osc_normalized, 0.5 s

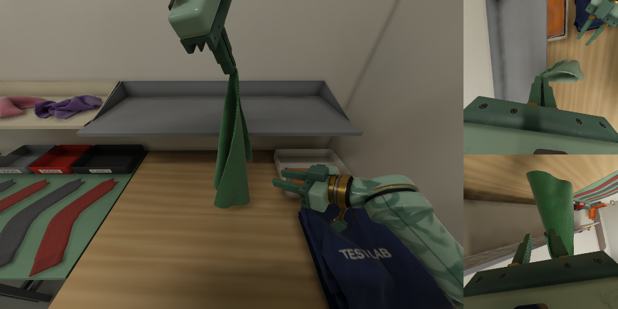R 423 -137 288, 62 66 -43, -73 69 1, 36. L 479 6 551, 48 -32 -82, -80 22 -55, 3. Base. Head 0 40. Camera 142 0 610, 76 0 -64, 0 -100 0

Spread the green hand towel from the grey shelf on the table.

[0.000, 0.000, 0.000, 0.000, 0.000, 0.000, 0.35, 0.000, 0.000, 0.000, 0.000, 0.000, 0.000, 1.00, 0.000, 0.000, 0.000, 0.000, 0.000]
